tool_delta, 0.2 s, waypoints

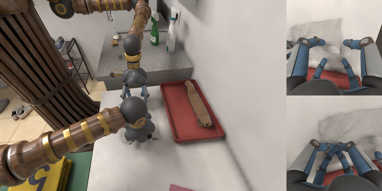R -43 583 295, 0 97 24, 68 -18 71, 7, tips 0 -15 173, 6 -2 171, 3 12 174, -8 2 172. L -69 545 484, -3 97 -23, -74 13 66, 86, tips 0 53 179, 53 0 179, 0 -52 179, -52 0 179. Base. Camera 1419, -4 74 68, 100 5 0

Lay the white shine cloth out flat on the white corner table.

R499499502500500500493t500509495i488502492m497482488r514498491 L502498500498501500501t500500500i500500500m500500500r500500500 B500500500
